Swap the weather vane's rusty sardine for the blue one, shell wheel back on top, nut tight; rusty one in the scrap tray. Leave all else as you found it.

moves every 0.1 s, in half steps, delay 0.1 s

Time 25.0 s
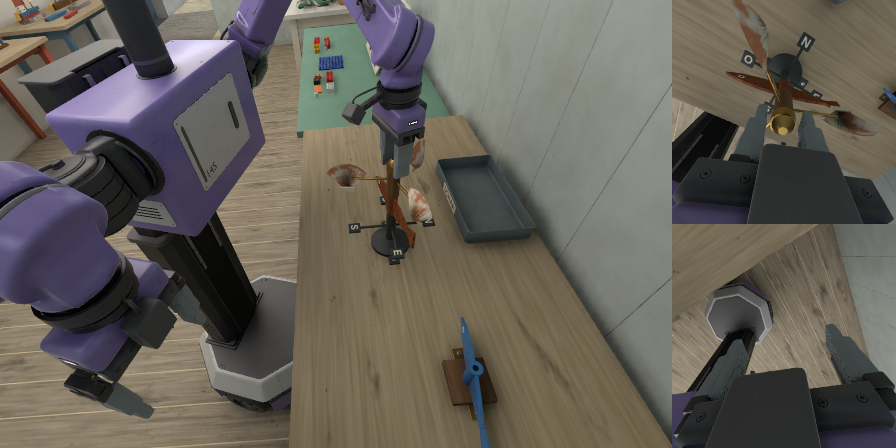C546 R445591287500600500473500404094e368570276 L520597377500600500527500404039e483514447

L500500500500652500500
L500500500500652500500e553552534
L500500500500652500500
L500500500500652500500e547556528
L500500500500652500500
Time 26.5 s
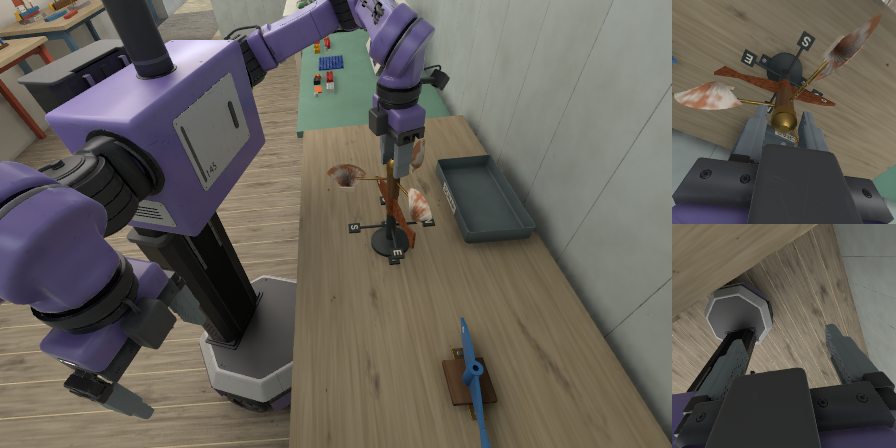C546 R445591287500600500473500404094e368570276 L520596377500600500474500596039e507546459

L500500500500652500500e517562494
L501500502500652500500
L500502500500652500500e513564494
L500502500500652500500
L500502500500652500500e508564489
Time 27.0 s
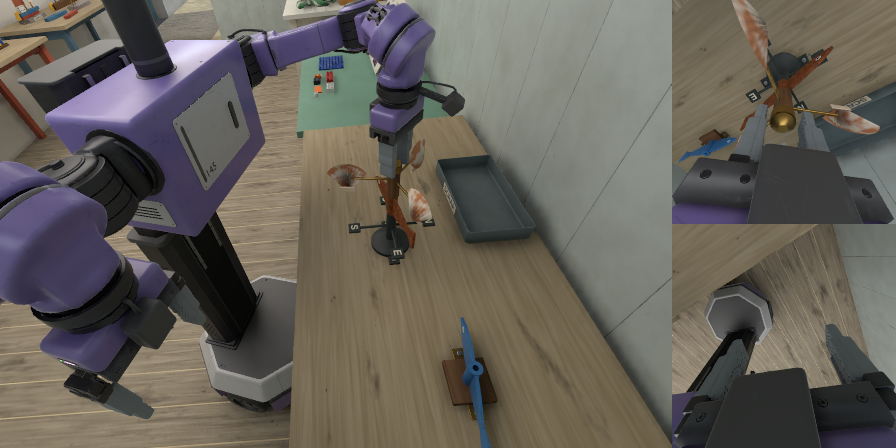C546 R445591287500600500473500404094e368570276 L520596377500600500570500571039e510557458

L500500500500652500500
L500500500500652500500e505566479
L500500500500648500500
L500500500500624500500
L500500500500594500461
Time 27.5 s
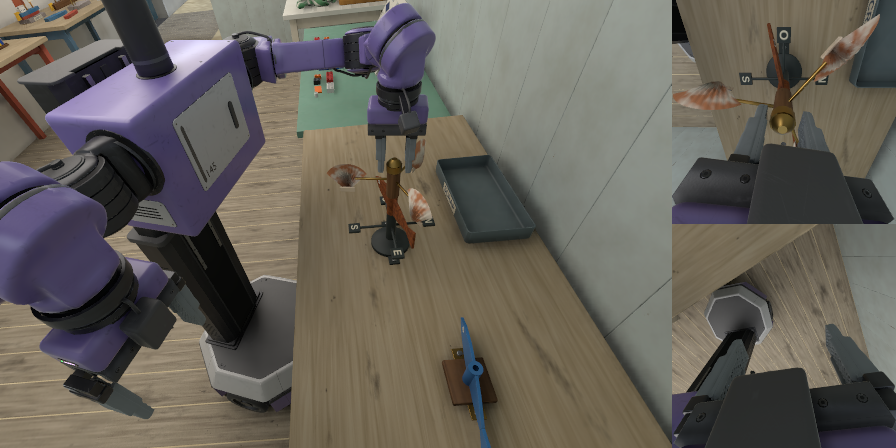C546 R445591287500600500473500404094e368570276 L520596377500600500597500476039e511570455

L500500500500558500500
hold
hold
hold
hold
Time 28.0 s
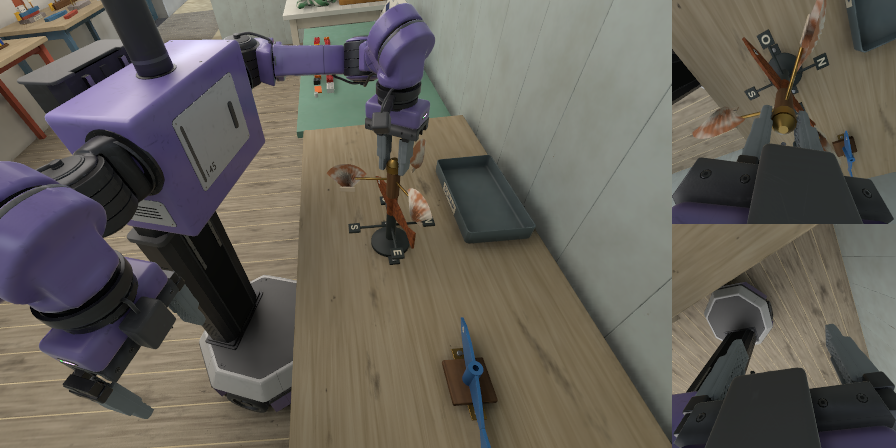C546 R444591287500600500473500404094e368570276 L520596377500600500583500445029e511574454

L503500501500452500500
L503500501500406500500e501468511
L503500501500366500500
L503500501500350500500
L503500501500346500500e497440517
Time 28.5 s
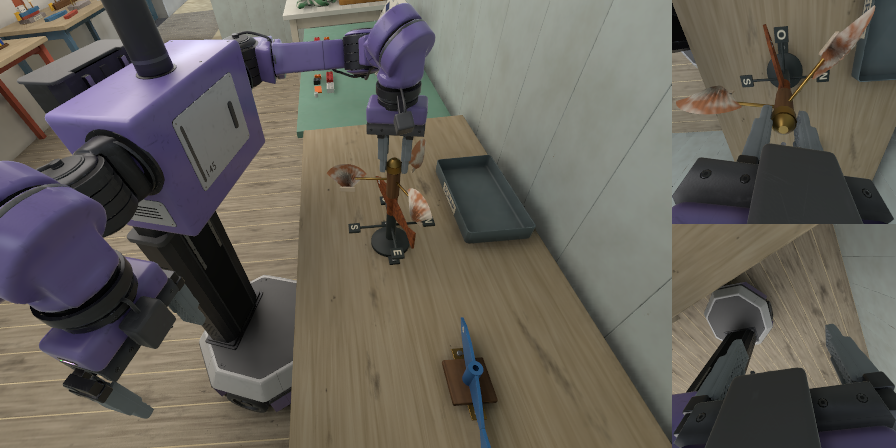C546 R444591287500600500473500404094e368570276 L520596377500600499599500488029e511570455

L503500501500344500500
L503500501500344500500
L503500501501346502500e490436512
L503500501501346502500
L502500499501346502500e487442504
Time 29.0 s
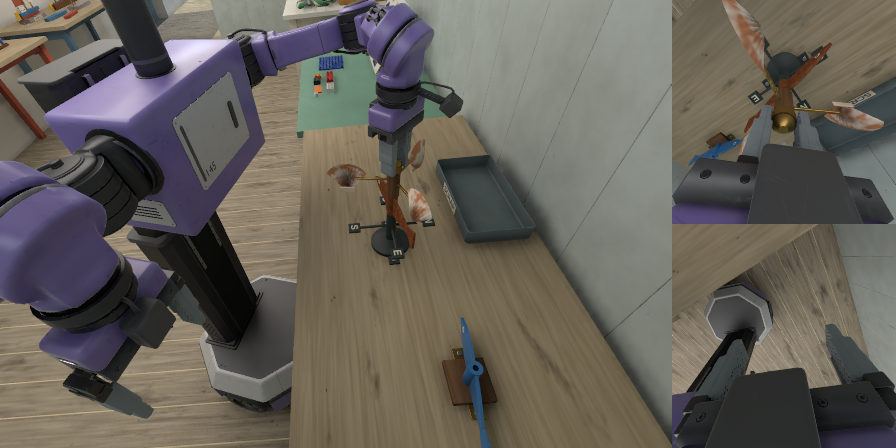C546 R444591287500600500473500404094e368570276 L520596377500600499559500580029e510558459

L502500499500346500500
L502500499500346500500e483444502
L502500499500348500500
L502500499500348500500e479446499
L502500499500348500500
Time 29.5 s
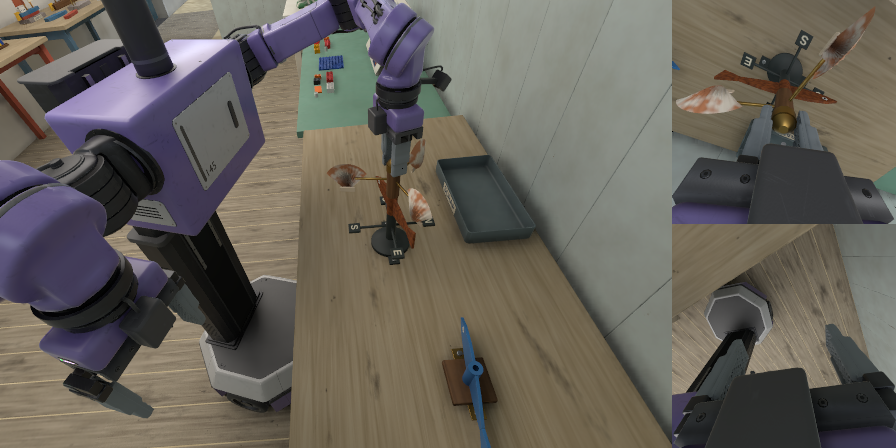C546 R444591287500600500473500404094e368570276 L520596377500600500460500592029e507546459

L502500499500348500500
L502500499500348500500e470440490
L502500499500346500500
L502500499500346500500e467446487
L502500499500348500500
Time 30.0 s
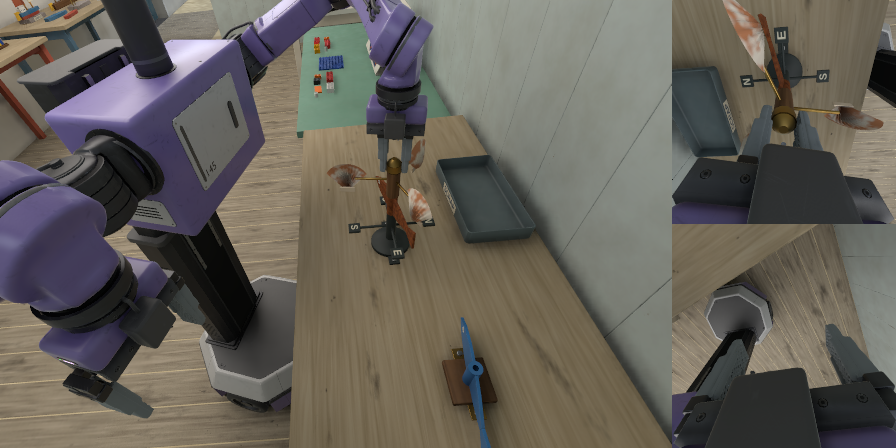C546 R444591287500600500473500404094e368570276 L520596377500600500401500511029e502534458

L502500499500348500500e462448481
L502500499500348500500
L502500499500346500500e456448475
L502500499500348500500
L503500501500348500500
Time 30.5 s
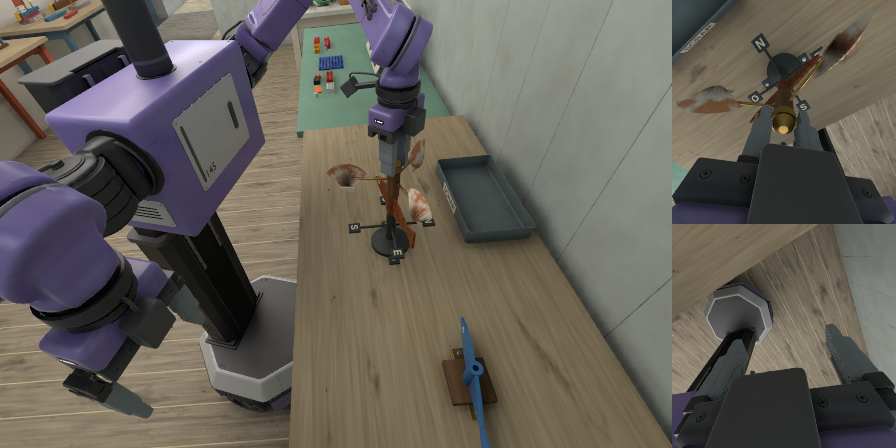C546 R444591287500600500473500404094e368570276 L520596377500600500441500419029e494523454

L503500501500348500500e448454463
L503500501500346500500
L503500501500346500500e445462458
L503500501500348500500
L503500501500352500500e444470454
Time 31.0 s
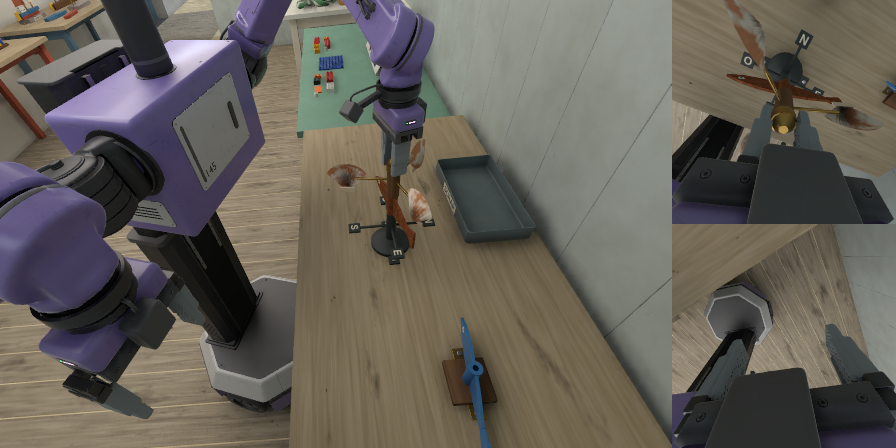C546 R444591287500600500473500404094e368570276 L520596377499600500541500409029e483514447

L503500501502376499500
L503500501502404499510
L503500501502442499500
hold
hold
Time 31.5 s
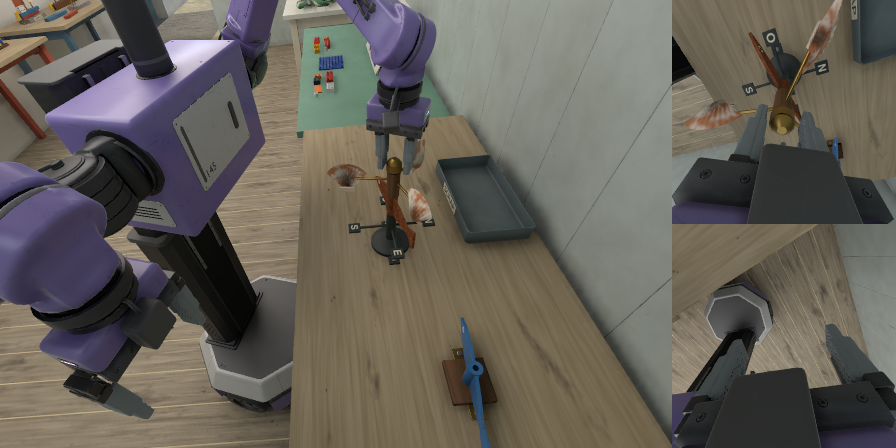C546 R445591287500600500473500404094e368570276 L520596377500600500591500459039e474510439

hold
hold
L500500500500546500500e521506521
L500500500500594500500
L500500500500634500500
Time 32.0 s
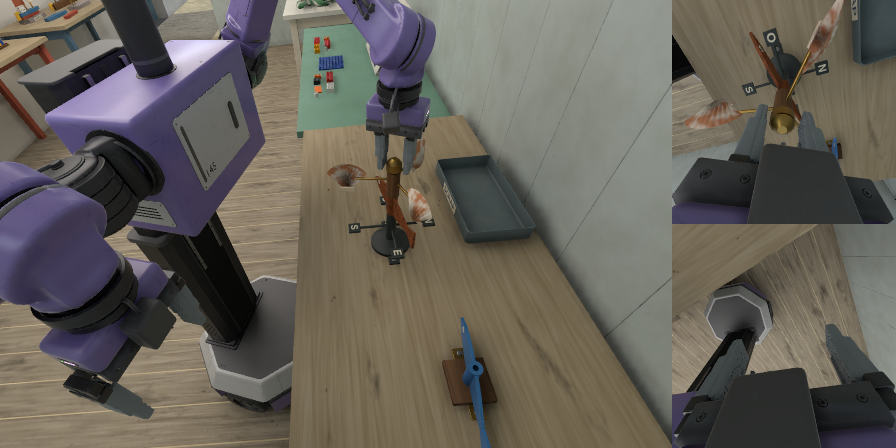C546 R445591287500600500473500404094e368570276 L520596377500600500588500452039e474509439

L501500502500648500500e558530549
L501500502500650500500
L500500500500652500500e560542548
L500500500500652500500
L500500500500652500500e556548541
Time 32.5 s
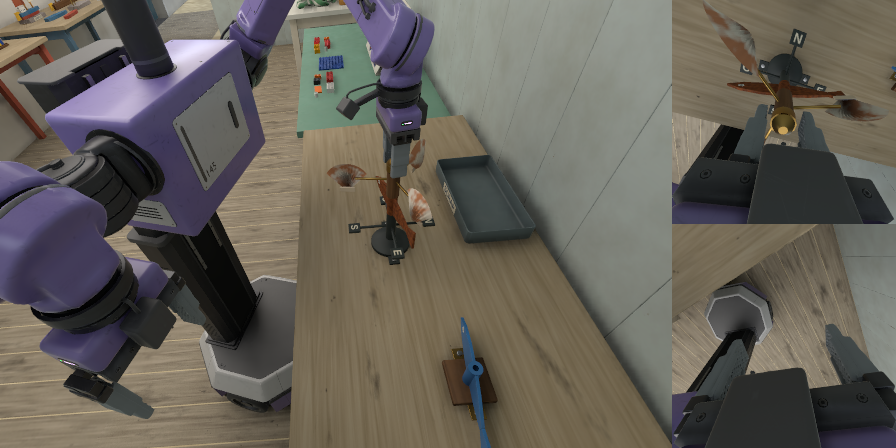C546 R445591287500600500473500404094e368570276 L520596377500600500506500400039e485515448

L500500500500652500500
L501500502500652500500e552554532
L500500500500652500500
L500500500500652500500
L500500500500652500500e541558520
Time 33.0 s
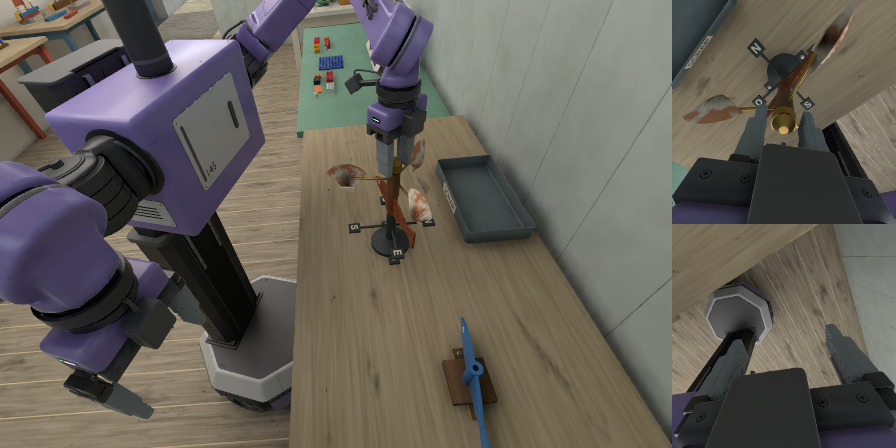C546 R445591287500600500473500404094e368570276 L520596377500600500416500445039e495525455

L500500500500652500500
L500500500500652500500e537562515
L501500502500652500500
L501500502500652500500e530560507
L500500500500652500500
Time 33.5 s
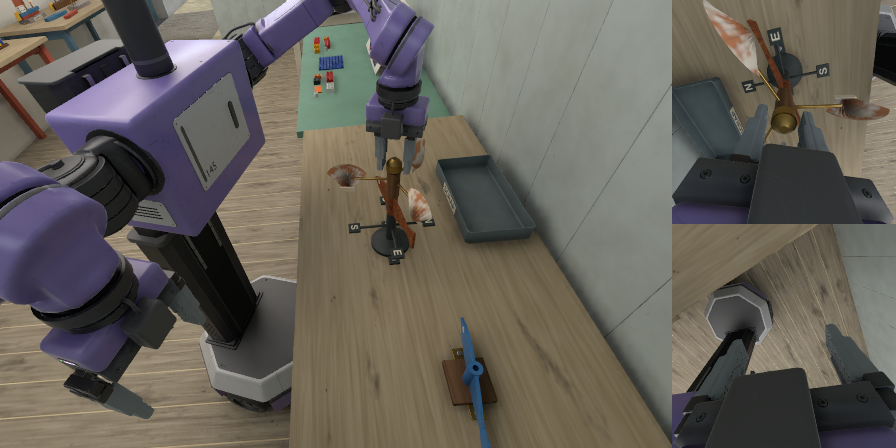C546 R445591287500600500473500404094e368570276 L520596377500600500411500545039e503536459

L500500500500652500500e526562503
L500500500500652500500
L500500500500652500500e521562498
L500500500500652500500
L500502500500652500500e517560494
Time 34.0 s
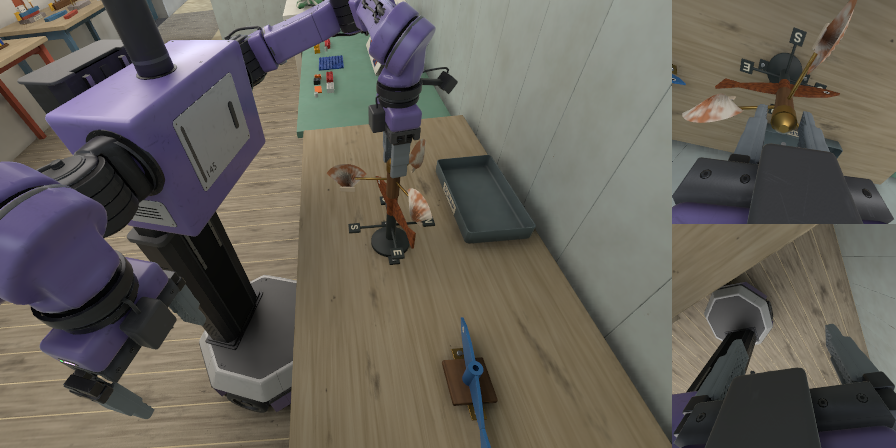C546 R445591287500600500473500404094e368570276 L520596377500600500494500600039e507548459

L500502500500652500500
L500500500500652500500e513564494
L500500500500652500500
L500500500500652500500e508566489
L500500500500652500500
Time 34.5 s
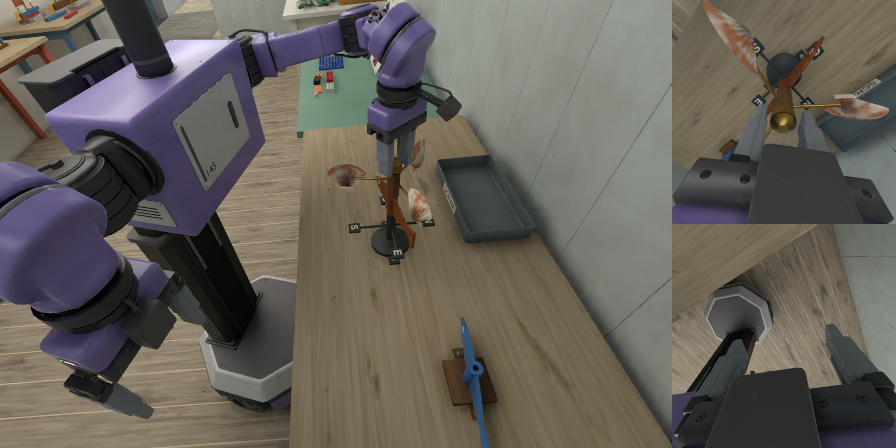C546 R445591287500600500473500404094e368570276 L520596377500600500584500555039e510560458

L500500500500652500500
L500500500500648500500e501558479
L500500500500624500500
L500502500500594500461
L500500500500556500500
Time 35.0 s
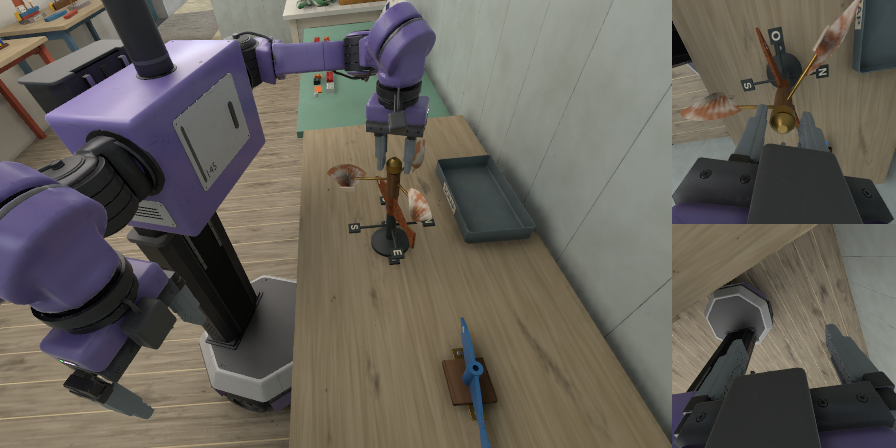C546 R445591287500600500473500404094e368570276 L520596377500600500592500461039e511571454

L500500500500528500500
hold
hold
hold
L503500501500452500500
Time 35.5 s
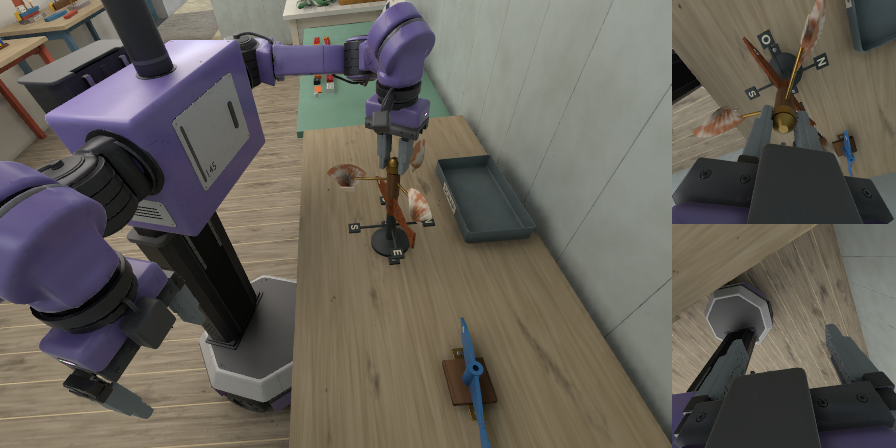C546 R444591287500600500473500404094e368570276 L520596377500600500583500445028e511574453

L503500501500406500500e501468515
L503500501500366500500
L503500501500352500500
L503500501500346500500e496438520
L503500501500344500500
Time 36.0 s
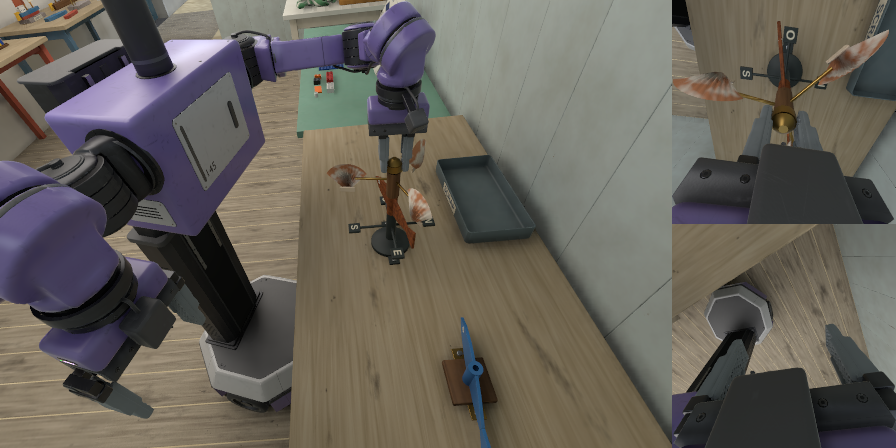C546 R444591287500600500473500404094e368570276 L520596377500600499598500519028e511565457

L503500501500344500500e493442513
L503500501500346500500
L503500501500346500500e488442508
L503500501500346500500
L502500499500346500500e484440504
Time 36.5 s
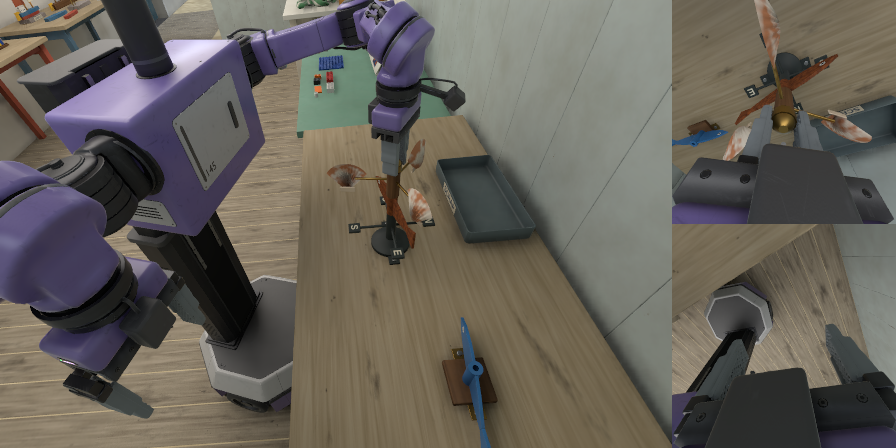C546 R444591287500600500473500404094e368570276 L520596377500600499541500591028e510555459

L502500499500346500500
L502500499500348500500e480442501
L502500499500348500500
L502500499500348500500e476444496
L502500499500348500500
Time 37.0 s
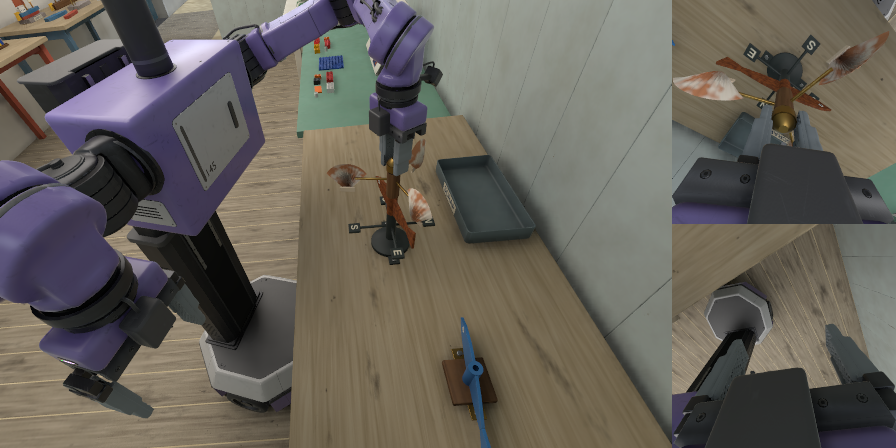C546 R444591287500600500473500404094e368570276 L520596377500600500442500581028e506543459

L502500499500348500500e471444492
L502500499500346500500
L502500499500346500500e467444487
L502500499500346500500
L502500499500348500500e462446481
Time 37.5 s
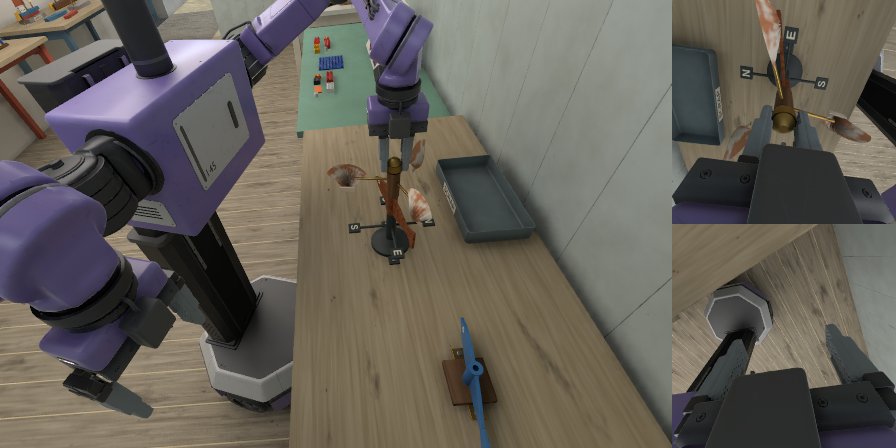C546 R444591287500600500473500404094e368570276 L520596377500600500401500490028e500532457

L502500499500348500500
L502500499500348500500e456448475
L502500499500348500500
L502500499500348500500e451452469
L503500501500348500500
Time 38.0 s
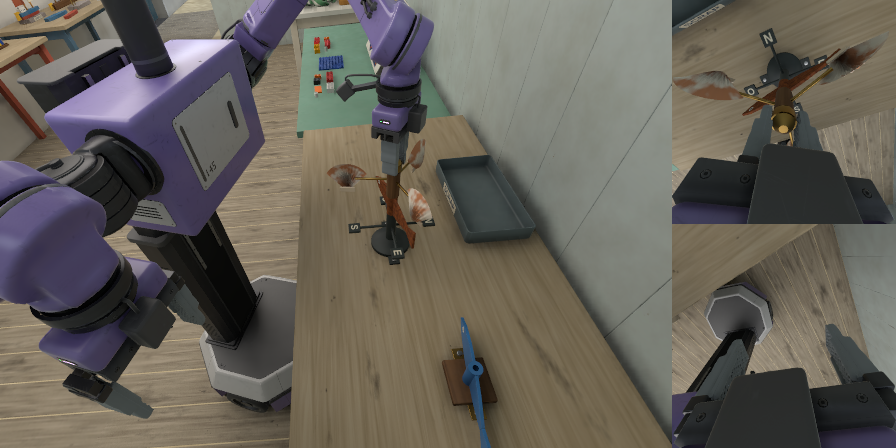C546 R444591287500600500473500404094e368570276 L520596377500600500459500409028e492521453

L503500501500348500500e445460462
L503500501500348500500
L503500501502346499500e442466455
L503500501502352499500
L503500501502374499500
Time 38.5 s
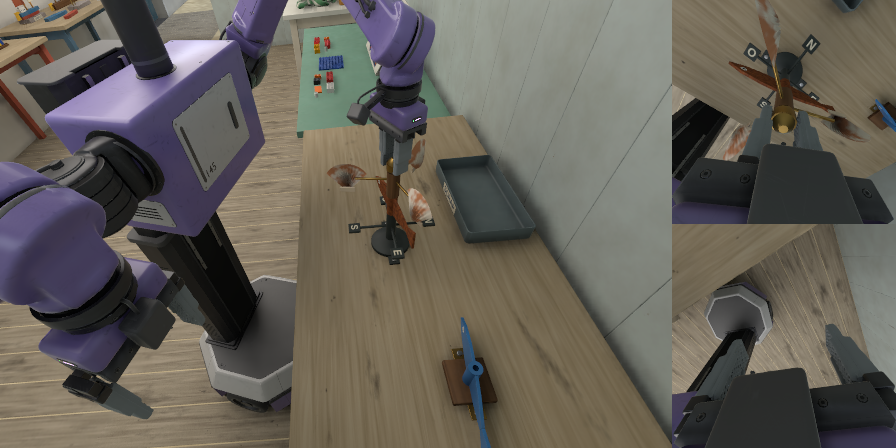C546 R444591287500600500473500404094e368570276 L520596376499600499558500419028e481513445

L503500501502404499511
L503500501502442499500
hold
hold
hold
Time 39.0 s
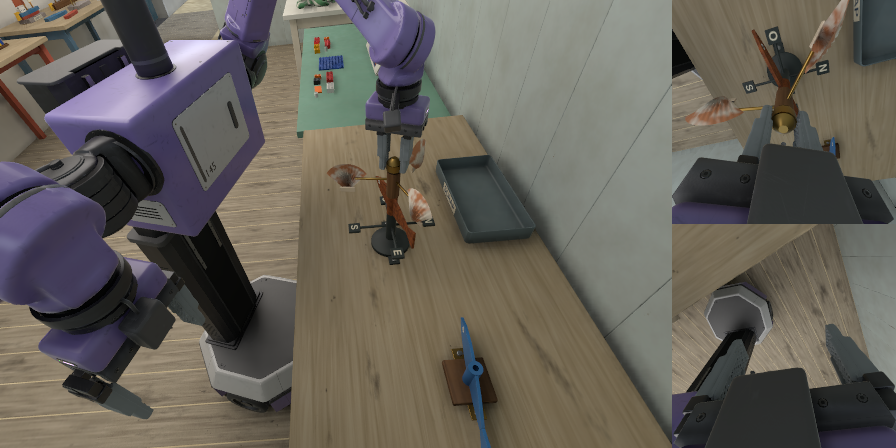C546 R444591287500600500473500404094e368570276 L520596376500600499592500460029e473509439

hold
hold
hold
hold
L500500500500546500500e521508521
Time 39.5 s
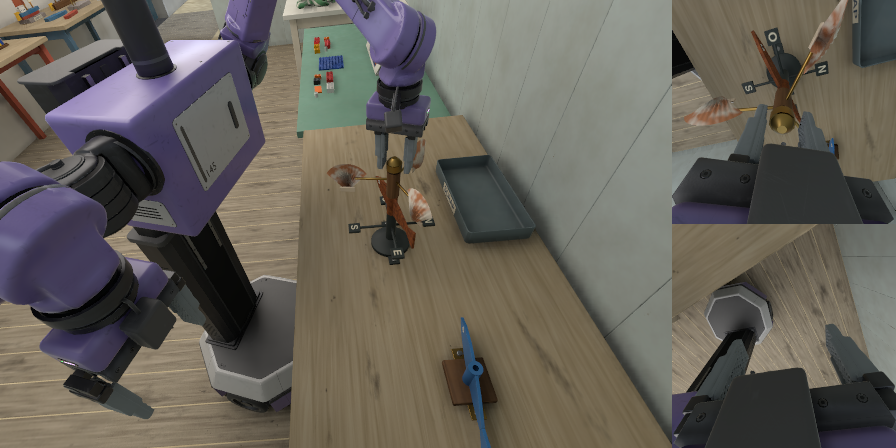C546 R445591287500600500473500404094e368570276 L520596377500600500592500460039e473509439

L500500500500592500500
L501500502500632500500
L501500502500648500500e559530551
L501500502500652500500
L500500500500652500500
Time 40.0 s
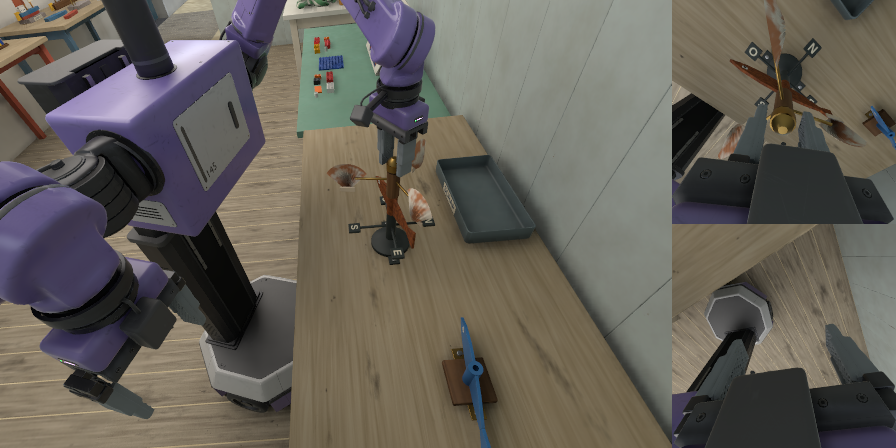C546 R445591287500600500473500404094e368570276 L520596377500600500546500411039e480512444

L500500500500652500500e557544543
L500500500500652500500
L500500500500652500500
L501500502500652500500e552552532
L500500500500652500500
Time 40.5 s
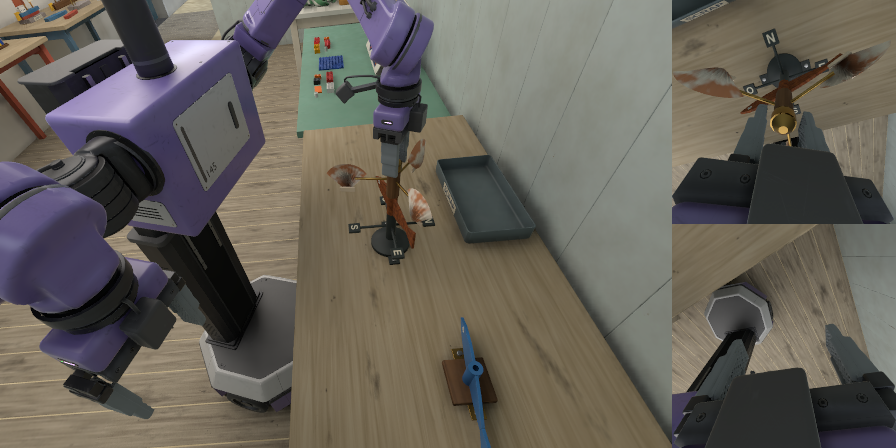C546 R445591287500600500473500404094e368570276 L520596377500600500446500416039e491520453

L500500500500652500500e547558526
L500500500500652500500
L500500500500652500500e539560516
L500500500500652500500
L500500500500652500500e535562512
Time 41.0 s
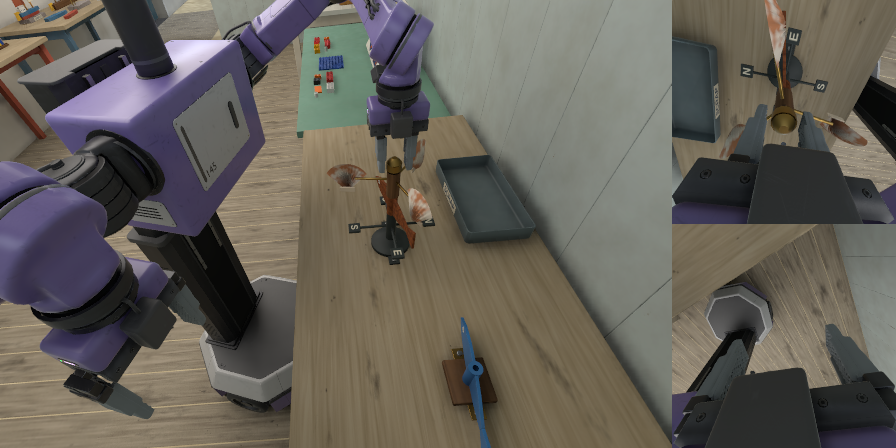C546 R445591287500600500473500404094e368570276 L520596377500600500400500505039e500531458

L501502502500652500500
L501500502500652500500e529562508
L501500502500652500500
L500500500500652500500e522558500
L500500500500652500500
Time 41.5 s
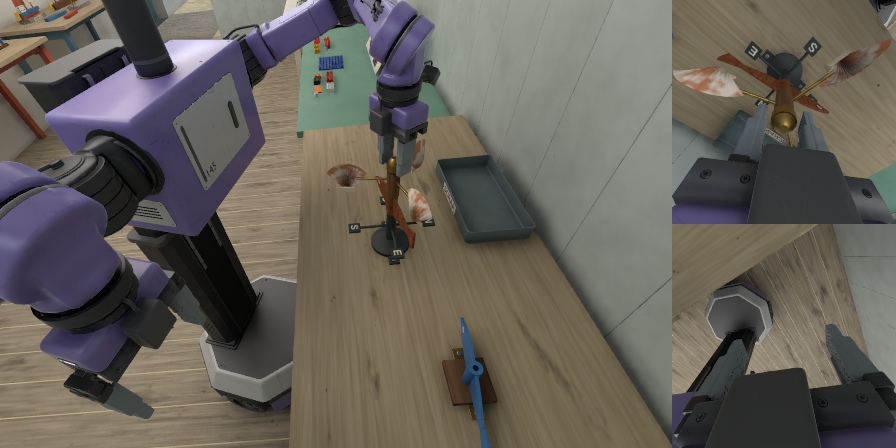C546 R445591287500600500473500404094e368570276 L520596377500600500454500589039e506543460

L500500500500652500500e520562495
L500500500500652500500
L500502500500652500500e515564495
L500502500499652498500
L500500500500652500500e511564486
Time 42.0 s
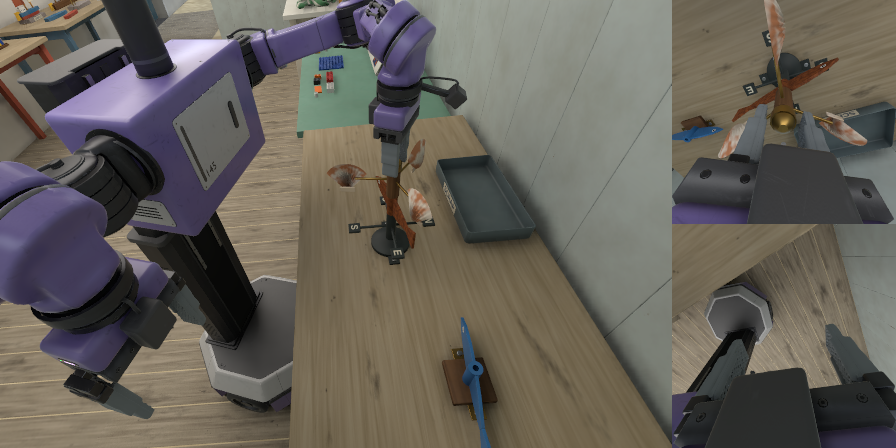C546 R445591287500600500473500404094e368570276 L520596377500600500554500584039e509555459

L500500500500652500500
L500500500500652500500
L500500500500652500500e504560485
L500500500500648500500
L500500500500624500500
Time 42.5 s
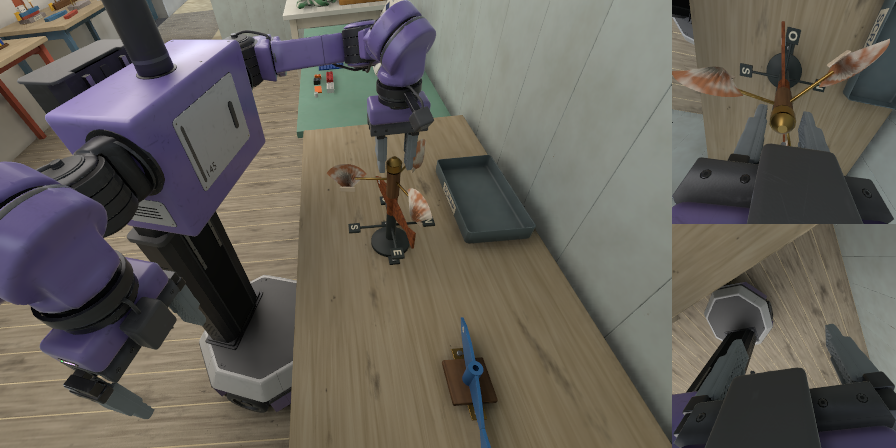C546 R445591287500600500473500404094e368570276 L520596377500600500600500495039e511566456

L500500500500594500461
L500500500500556500500
L500500500500528500500
hold
hold
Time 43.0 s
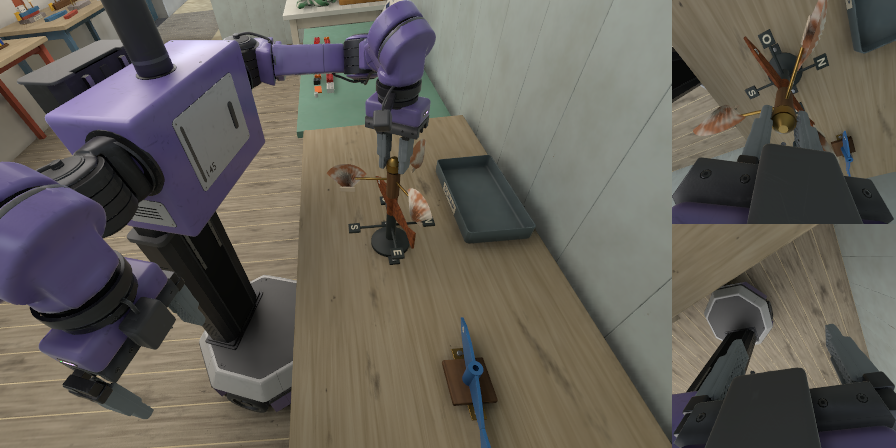C546 R444591287500600500473500404094e368570276 L520596377500600500584500445029e511573454

hold
L503500501500452500500e500492504
L503500501500406500500
L503500501500366500500
L503500501502352499500e498440519
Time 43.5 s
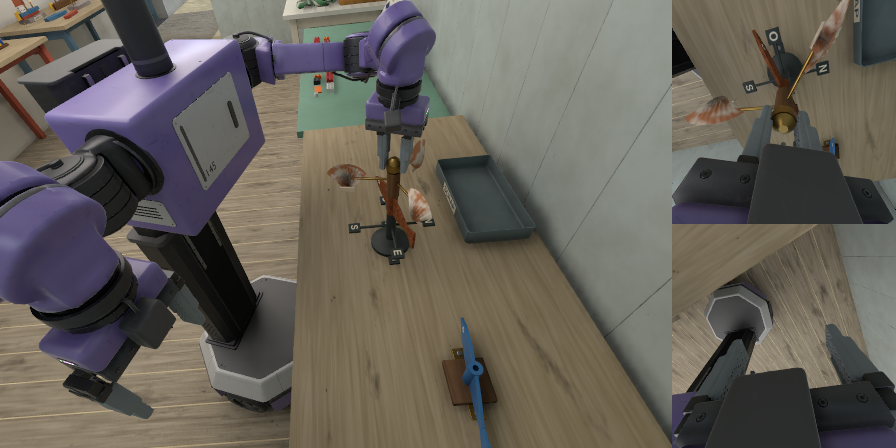C546 R444591287500600500473500404094e368570276 L520596377500600500595500469029e511572454

L503500501502346499500
L503500501502346499500e494438519
L503500501500344500500
L503500501500346500500e490440512
L503500501500346500500
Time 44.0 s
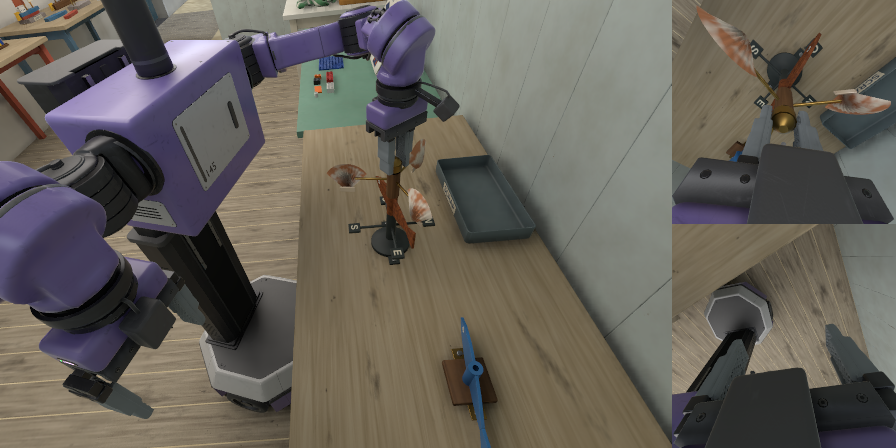C546 R444591287500600500473500404094e368570276 L520595377500600500575500566028e511560458

L503500501500346500500e486440507
L502500499500346500500
L502500499500346500500e481440503
L502500499500348500500
L502500499500348500500e479444497
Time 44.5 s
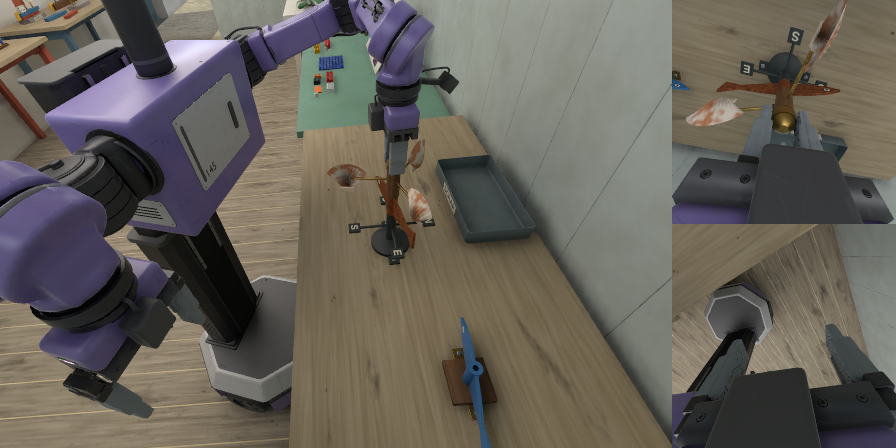C546 R444591287500600500473500404094e368570276 L520595377500600500479500598028e508548459

L502500499500348500500
L502500499500348500500e474444493
L502500499500348500500
L502500499500348500500e468444489
L502500499500346500500
